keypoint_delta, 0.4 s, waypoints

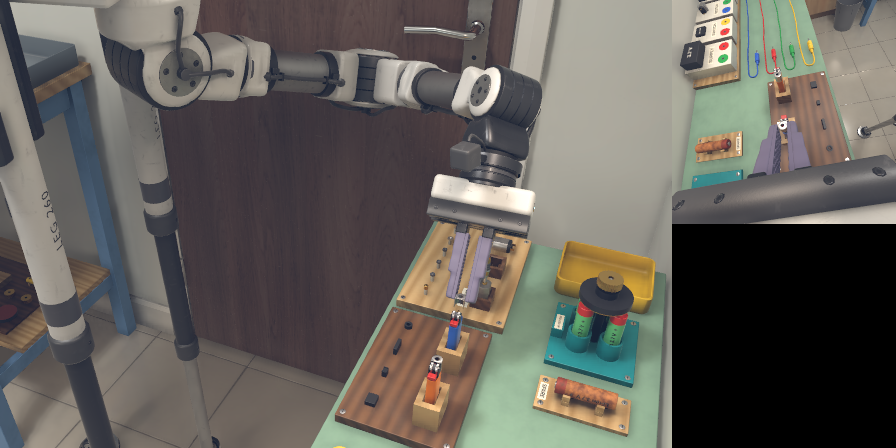R 140 501 593, -23 74 -62, -94 0 35, 10. Camera 606, 0 57 82, 100 0 0

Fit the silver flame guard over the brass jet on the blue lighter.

R500510500490500504509500496
